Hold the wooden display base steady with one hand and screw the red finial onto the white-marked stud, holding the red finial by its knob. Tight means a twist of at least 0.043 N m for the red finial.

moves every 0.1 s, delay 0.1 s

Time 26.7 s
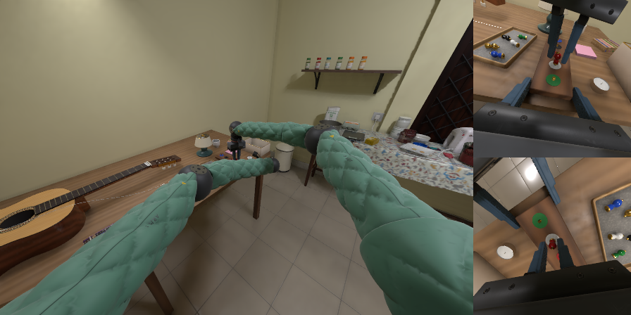C530 R500638475500600500421500439021e578558377 L511644466431542559565500576080e468579343

R499499498500442500500
R499498499500443500500
R500499498500443500500
R500498499500443500500
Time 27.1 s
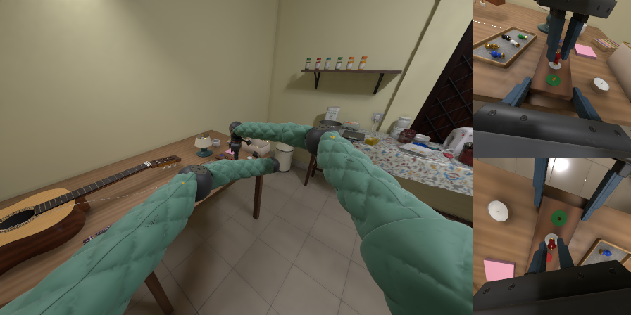C530 R500638475500600500491500400021e578559377 L511644466431542559566500576080e468579343

R500497499500441500500
R499497499500441500500
R499498499500442500500
R499498498501443500500e487507503
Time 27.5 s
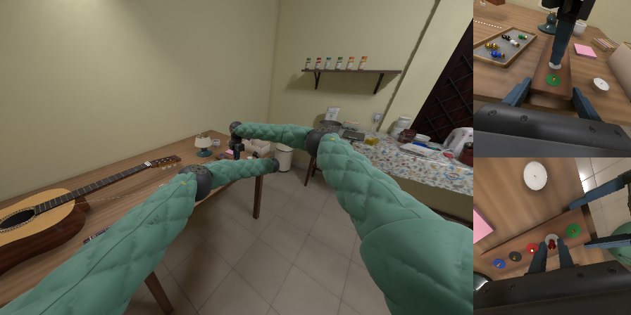C530 R500638475500600500566500425021e578560377 L511644466431542559566500576080e468579343

R500499498501442499500 Le513513494
R500498498500442499500
R500500498500450500500
R499496500500472500500
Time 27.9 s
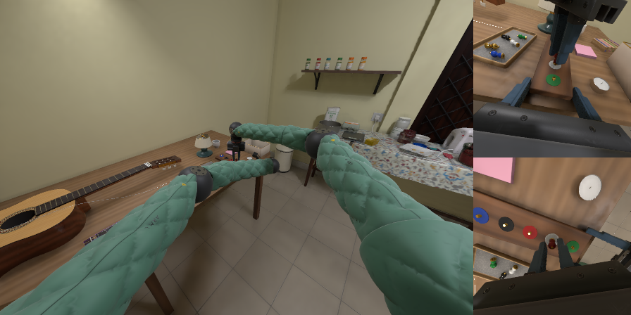C530 R500638475500600500600500497021e579562377 L511644466431542559566500576080e467580343

R500498499
hold
hold
R499498498500500500488
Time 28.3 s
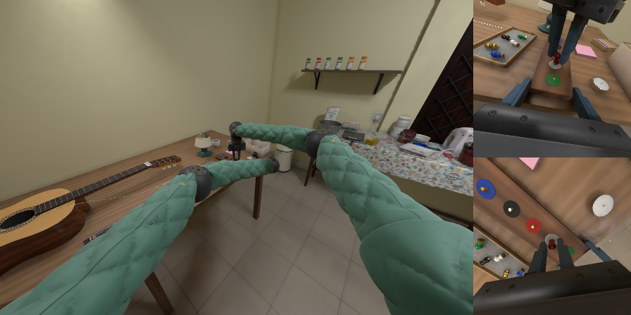C530 R500638475500600500598500522021e579562377 L511644466431542559566500576080e467580343

hold
hold
hold
R499498499500509500500
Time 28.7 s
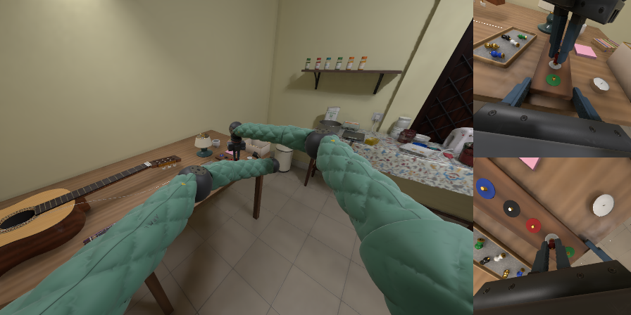C530 R500638475500600500598500522014e579562377 L511644466431542559566500576080e467580343

R499498499500530500495
R500498499500548500500e488504501
R500498499500556500500
R500498499500556500500
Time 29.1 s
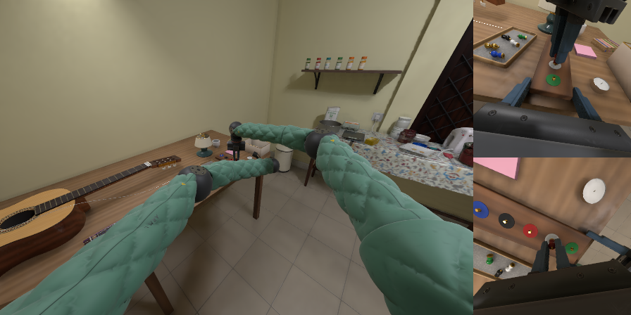C530 R500638475500600500599500485014e578561377 L511644466431542559566500576080e467580343

R500498499501558500500
R500498499501559500500
R500498499500559500500e487504502
R500498499500557500500
